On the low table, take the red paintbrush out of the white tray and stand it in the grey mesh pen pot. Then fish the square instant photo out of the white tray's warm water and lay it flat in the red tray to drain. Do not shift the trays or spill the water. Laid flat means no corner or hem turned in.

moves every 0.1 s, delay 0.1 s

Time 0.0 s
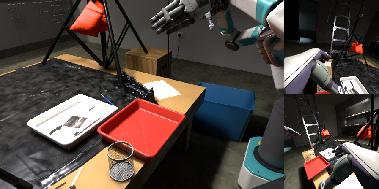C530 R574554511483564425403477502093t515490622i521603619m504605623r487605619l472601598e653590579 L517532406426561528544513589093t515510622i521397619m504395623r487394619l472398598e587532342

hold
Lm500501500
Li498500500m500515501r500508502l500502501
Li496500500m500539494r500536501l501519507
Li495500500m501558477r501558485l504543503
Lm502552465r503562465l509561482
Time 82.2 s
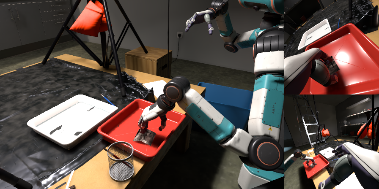C530 R574559511483564425403477502093t515490622i521603619m504605623r487605619l472601598e653594581 L516633414517598505593485467046t515471621i521410623m504412624r488410620l472409604e592622366

L494502480
L496506487
L498511494
L499514498
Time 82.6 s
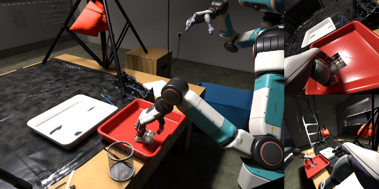C530 R574559511483564425403477502093t515490622i521603619m504605623r487605619l472601598e653593581 L513634406518598505593485467047t515472621i521410623m504410623r488410620l472409604e593621365

L500515500
L501515500
L501513500
L501513500
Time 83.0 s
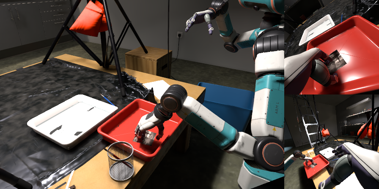C530 R575558511483564425403477502093t515490622i521603619m504605623r487605619l472601598e653593581 L513639406517598505593486467046t515472621i521410623m504411623r488410620l472409604e596622366

L502513499m499497501
hold
L503512499m498496501
Lm497496501
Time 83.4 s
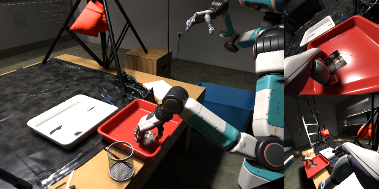C530 R575559511483564425403477502093t515490622i521603619m504605623r487605619l472601598e653594581 L512639406514599505594488467045t515472621i521410623m505413622r488410620l472409604e597623366

Lm497497501
Lm497498502
L503509499m497500502
L503501499m497501502r501499500
L502491498499499495500r500499500
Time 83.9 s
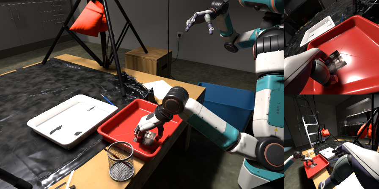C530 R575559511483564425403477502093t515490622i521603619m504605623r487605619l472601598e653594581 L513639406514599505593488466045t515471621i521410623m503413622r487410620l472409604e596622366

L501478499m499501502
L500467501500500499500m501497501e482492497
L499469505501500503500m502496500
L497475509501500507500
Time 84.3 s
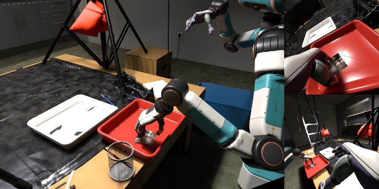C530 R574559511483564425403478502093t515490622i521603619m504605623r487605619l472601598e652594581 L513629406516599505593486467045t515471621i521410623m502412624r487409620l472409604e591620365

L495480512501500511500
L494483515501499514500
L495485517502499515500
L495485517502500515500
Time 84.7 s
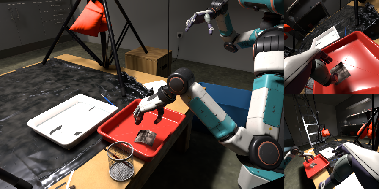C530 R574559511483564425403477502093t515490622i521603619m504605623r487605619l472601598e652594581 L510621412498600507595504468047t515472621i521410623m503410623r487409620l472409604e591622367

L495485516502500515500
L495486515502500514500
L495489513501500512500
L496492511501500510500
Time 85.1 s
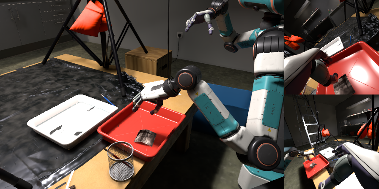C530 R574559511483564425403477502093t515490622i521603619m504605623r487605619l472601598e652594581 L507615419477597510591525468047t515472621i521410623m503410623r487409620l472409604e593626371

L498493508501500507500
L499495505501500504500
hold
L500500500500500501500
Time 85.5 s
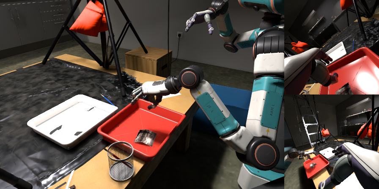C530 R574559511483564425403477502093t515490622i521603619m504605623r487605619l472601598e652594581 L506612423468594511589533469047t515472621i521410623m503410623r487409620l472409604e594627372

L500500500
hold
hold
hold
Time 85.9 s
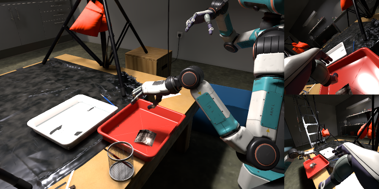C530 R574559511483564425403478502093t515490622i521603619m504605623r487605619l472601598e652594581 L506612423468594511589534469047t515472621i521410623m503410623r487409620l472409604e594627372

hold
hold
hold
hold
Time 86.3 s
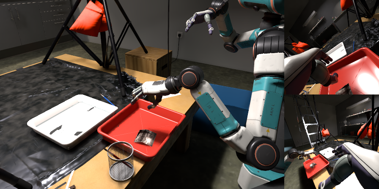C530 R574559511483564425403478502093t515490622i521603619m504605623r487605619l472601598e652594581 L506612423468594511589534469047t515472621i521410623m503410623r487409620l472409604e594627372

hold
hold
hold
hold
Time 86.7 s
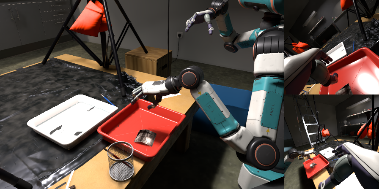C530 R574559511483564425403478502093t515490622i521603619m504605623r487605619l472601598e652594581 L506612423468594511589534469047t515472621i521410623m503410623r487409620l472409604e594627372

done
